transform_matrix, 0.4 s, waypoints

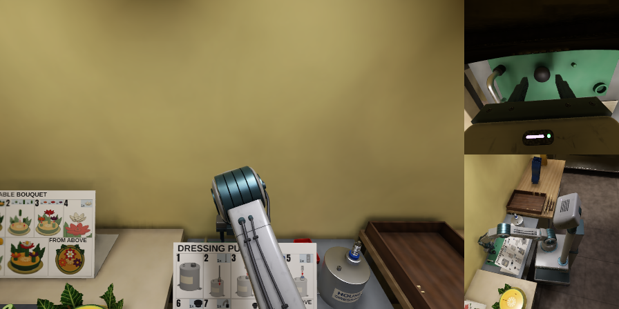R 643 76 69, -1 -1 -100, -11 -99 1, 56. Base. Camera 14 140 814, 87 -9 -48, -11 -99 0
matrix: 0.994 -0.108 -0.010 0.643 -0.108 -0.994 -0.006 0.076 -0.009 0.007 -1.000 0.069; gripper: 0.056
base: 0.000 0.000 0.000

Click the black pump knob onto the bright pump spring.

matrix: 0.994 -0.108 -0.009 0.642 -0.108 -0.994 -0.005 0.075 -0.008 0.006 -1.000 0.029
